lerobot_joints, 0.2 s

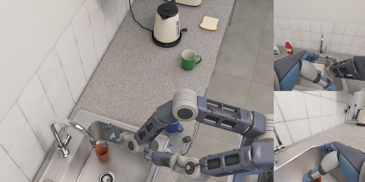R joints -8 66 14 86 52 -48 30, 896 -8 963, 73 32 -60, 40 -92 0, 81, tips 13 -11 103, 18 89 104, 3 89 105, -10 90 103. L joints 4 -10 -8 143 -77 -25 124, 588 100 1256, 33 -70 -63, -88 -48 7, 81, tips 13 10 103, 18 -89 104, 3 -89 105, -11 -90 102. Torso joints 666. Camera 414 657 2444, 24 -53 -81, -93 -35 -4
{"right_j1.pos": -8.4, "right_j2.pos": 65.8, "right_j3.pos": 14.1, "right_j4.pos": 85.5, "right_j5.pos": 51.9, "right_j6.pos": -48.1, "right_j7.pos": 30.3, "right_grip.pos": 100, "right_thumb_x.pos": 13.0, "right_thumb_y.pos": -11.0, "right_thumb_z.pos": 103.1, "right_index_x.pos": 17.8, "right_index_y.pos": 89.1, "right_index_z.pos": 104.2, "right_middle_x.pos": 3.5, "right_middle_y.pos": 89.4, "right_middle_z.pos": 105.1, "right_ring_x.pos": -10.1, "right_ring_y.pos": 90.4, "right_ring_z.pos": 102.5, "left_j1.pos": 4.4, "left_j2.pos": -9.8, "left_j3.pos": -7.7, "left_j4.pos": 143.4, "left_j5.pos": -77.3, "left_j6.pos": -25.4, "left_j7.pos": 123.5, "left_grip.pos": 100, "left_thumb_x.pos": 12.6, "left_thumb_y.pos": 10.3, "left_thumb_z.pos": 103.3, "left_index_x.pos": 17.8, "left_index_y.pos": -89.0, "left_index_z.pos": 104.3, "left_middle_x.pos": 3.3, "left_middle_y.pos": -89.5, "left_middle_z.pos": 105.3, "left_ring_x.pos": -10.6, "left_ring_y.pos": -90.1, "left_ring_z.pos": 102.1, "t1.pos": 665.7}

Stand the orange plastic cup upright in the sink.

{"right_j1.pos": -7.9, "right_j2.pos": 60.3, "right_j3.pos": 14.2, "right_j4.pos": 88.2, "right_j5.pos": 54.9, "right_j6.pos": -46.4, "right_j7.pos": 27.1, "right_grip.pos": 100, "right_thumb_x.pos": 12.6, "right_thumb_y.pos": -10.3, "right_thumb_z.pos": 103.4, "right_index_x.pos": 17.6, "right_index_y.pos": 88.4, "right_index_z.pos": 104.5, "right_middle_x.pos": 3.5, "right_middle_y.pos": 88.9, "right_middle_z.pos": 105.1, "right_ring_x.pos": -10.1, "right_ring_y.pos": 90.3, "right_ring_z.pos": 102.6, "left_j1.pos": 4.4, "left_j2.pos": -9.8, "left_j3.pos": -7.7, "left_j4.pos": 143.4, "left_j5.pos": -77.3, "left_j6.pos": -25.4, "left_j7.pos": 123.6, "left_grip.pos": 100, "left_thumb_x.pos": 12.6, "left_thumb_y.pos": 10.3, "left_thumb_z.pos": 103.3, "left_index_x.pos": 17.8, "left_index_y.pos": -89.0, "left_index_z.pos": 104.3, "left_middle_x.pos": 3.3, "left_middle_y.pos": -89.5, "left_middle_z.pos": 105.3, "left_ring_x.pos": -10.6, "left_ring_y.pos": -90.1, "left_ring_z.pos": 102.1, "t1.pos": 665.6}
